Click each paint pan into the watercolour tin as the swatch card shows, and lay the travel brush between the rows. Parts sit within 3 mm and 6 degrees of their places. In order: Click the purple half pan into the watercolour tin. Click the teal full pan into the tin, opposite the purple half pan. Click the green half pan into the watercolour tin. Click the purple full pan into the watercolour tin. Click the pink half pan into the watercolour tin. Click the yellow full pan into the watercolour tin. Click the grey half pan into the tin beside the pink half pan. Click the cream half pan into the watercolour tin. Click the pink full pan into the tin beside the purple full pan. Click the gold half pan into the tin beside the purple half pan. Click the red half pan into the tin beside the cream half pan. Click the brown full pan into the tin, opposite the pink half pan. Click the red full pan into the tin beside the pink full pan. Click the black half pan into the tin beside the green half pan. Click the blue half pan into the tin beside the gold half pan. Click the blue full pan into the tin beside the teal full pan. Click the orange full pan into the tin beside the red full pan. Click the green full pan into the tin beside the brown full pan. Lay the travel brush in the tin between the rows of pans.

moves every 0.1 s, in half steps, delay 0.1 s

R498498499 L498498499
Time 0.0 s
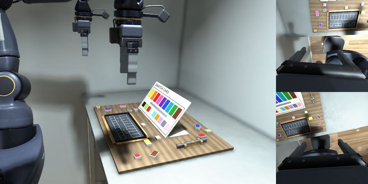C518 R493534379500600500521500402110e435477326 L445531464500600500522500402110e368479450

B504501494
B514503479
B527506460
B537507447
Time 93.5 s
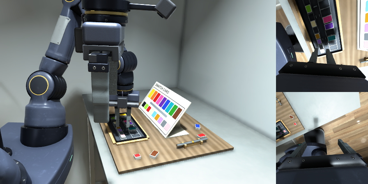C518 R487534329500600500500500400110e416479298 L490589411500600500598500482027e446482455

L529498431498586499500
L530498429500586500500
L530500429500586500500
L529500434500578500500
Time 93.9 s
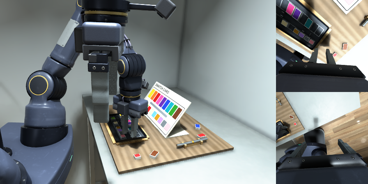C518 R487534329500600500500500400110e415478298 L497589396500600500569501427027e459487450

L526500439498568499500
L521506447498548499500
L515512460500526500500e539524479
L509516477e527518486
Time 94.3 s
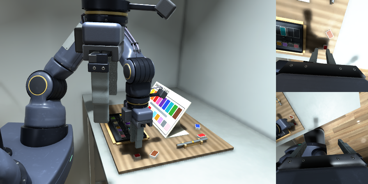C518 R487534329500600500500500400110e415479298 L501590385499600500539500408027e469492445

L504516490e516512493
L499512497
L497506501
hold
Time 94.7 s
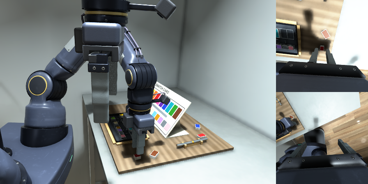C518 R487534329500600500500500400110e415479298 L502593384499600500538500408027e471494444

L499500502
hold
hold
L497500501
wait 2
L496500502
hold
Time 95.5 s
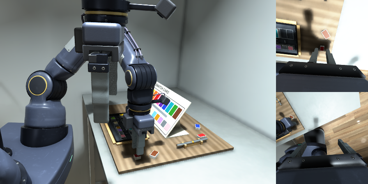C518 R487534329500600500500500400110e415479298 L502593384500600500538500408027e471494444

L499500502
hold
hold
L497508501
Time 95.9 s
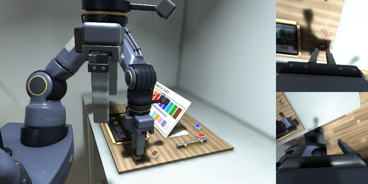C518 R487534329500600500500500400110e415479298 L502593384500600500538500408027e471494444

L497518501
L497524501
L497520501
L497510501
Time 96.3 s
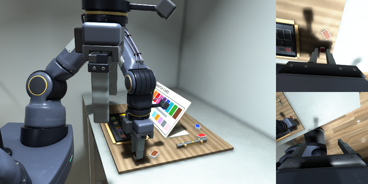C518 R487534329500600500500500400110e415479298 L502597384499600500538500408027e473496443

hold
hold
L499500502498500499473
hold
hold
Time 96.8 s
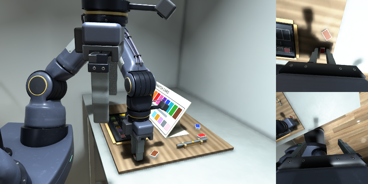C518 R487534329500600500500500400110e415479298 L502598384500600500538500408027e473496443

hold
hold
hold
hold
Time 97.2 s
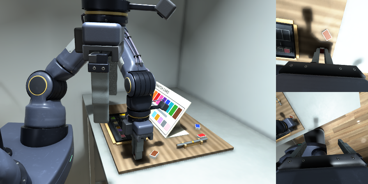C518 R487534329500600500500500400110e415479298 L502598384500600500538500408015e473496443

hold
hold
hold
L500498500
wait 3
L497486501
L496474502
L493460512501496498500
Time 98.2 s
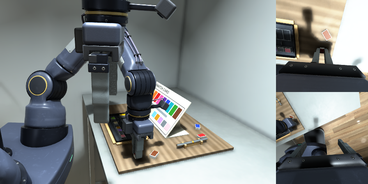C518 R487534329500600500500500400110e415479298 L502595384500600500538500408015e471495443

L488454528500488500500
L479466548500468500500
L470482571500448500500
L462494587502430501500
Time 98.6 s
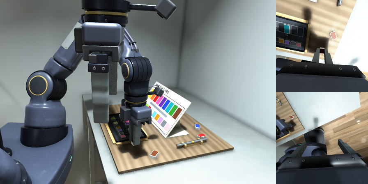C518 R487534329500600500500500400110e415479298 L498589394501600500557500418015e461488449

L458498599501418503500
L456498602500412500500e417472538
L454498605500408500500
L454500601500410500500
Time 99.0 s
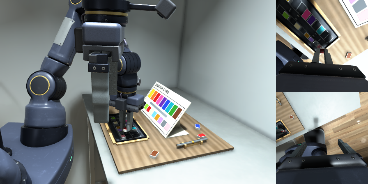C518 R487534329500600500500500400110e415478298 L489588415500600500594500467015e443482457

L456500602500412500500
L460500595500422500500
L461500586502434501500
L468506570502456501500
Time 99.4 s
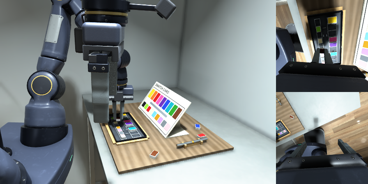C518 R487534329500600500500500400110e416478298 L481589435500600499597500524015e427479459

L476514554502478501500
L487518529
L494518513
L498514503500500500500
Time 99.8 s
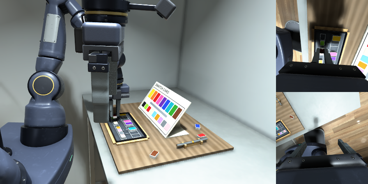C518 R487534329500600500500500400110e416478298 L478592442500600500594500533015e425479460

L498508499
L498502499
hold
hold
hold
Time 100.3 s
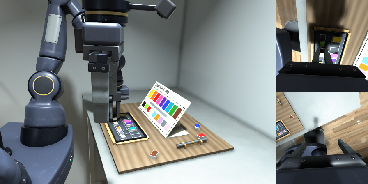C518 R487534329500600500500500400110e415478298 L478593442500600500594500534015e426479460

hold
L499504497
L499510494498498499500
L498512496
L498512499
L497512501
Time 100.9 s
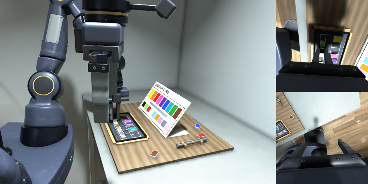C518 R487534329500600500500500400110e415478298 L478595442500600499594500534015e428479460

L500512500
L500514500
L500518500
L498520499
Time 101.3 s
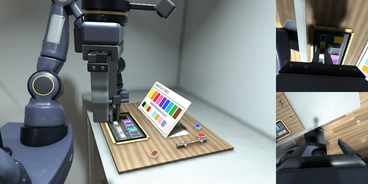C518 R487534329500600500500500400110e415478298 L478597442500600499594500535015e430480460

hold
hold
L497520501
L497522501
hold
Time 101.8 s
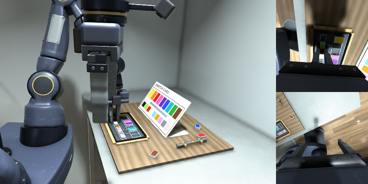C518 R487534329500600500500500400110e415478298 L478597442501600499594499535015e430480460

hold
L497510501
L498502499499502502510
L498500499500502500508
L498500499500500500500
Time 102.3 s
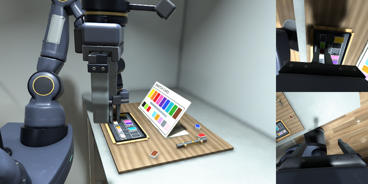C518 R487534329500600500500500400110e415479298 L478597442501600499594500534015e429480460

hold
hold
hold
hold
L497490501
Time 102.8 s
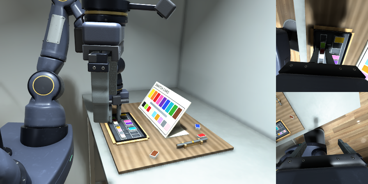C518 R487534329500600500500500400110e416478298 L478597441500600499594500534023e429480460

L497482501
L499484502
L499492502502500501500
hold
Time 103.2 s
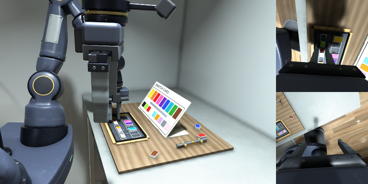C518 R487534329500600500500500400110e416478298 L478594442500600499594500534023e427479460

hold
hold
L500500500501500498486
hold
hold
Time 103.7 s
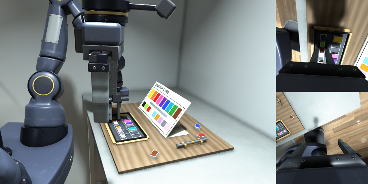C518 R487534329500600500500500400110e416478298 L478595442500600500594500534023e427479460

hold
hold
hold
hold
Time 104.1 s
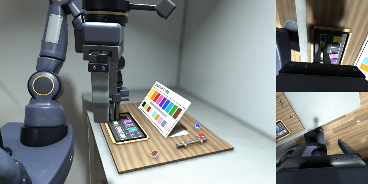C518 R487534329500600500500500400110e416478298 L478595442500600500594500534008e427479460

L497502501
L497506501
L498510499
L498512499
L498514499
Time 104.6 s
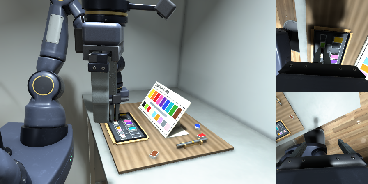C518 R487534329500600500500500400110e416478298 L478596442500600500594500534008e428479460

L498518499
L498522499499500502500
hold
hold
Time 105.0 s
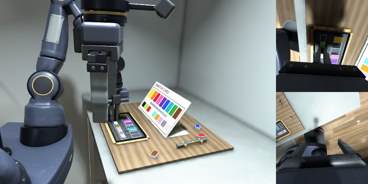C518 R487534329500600500500500400110e416478298 L478596442500600500594499534008e429479460

L498510499
L497500501
L497488501
L499478497500500500533
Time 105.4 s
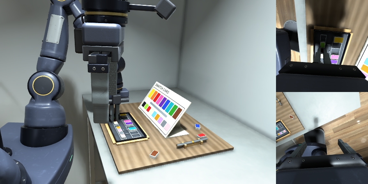C518 R487534329500600500500500400110e415479298 L478595442500600500594500534008e427479460

L506466487500504500500
L514464478500512500500
L526474462500532500500
L536486449500554500500
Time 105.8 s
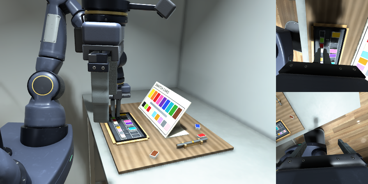C518 R487533329500600500500500400110e416478298 L481589438500600500597500524020e426479459

L539496442500572500500
L539498442500582500500
L538500443500586500500e560516502
L539500444498588499500
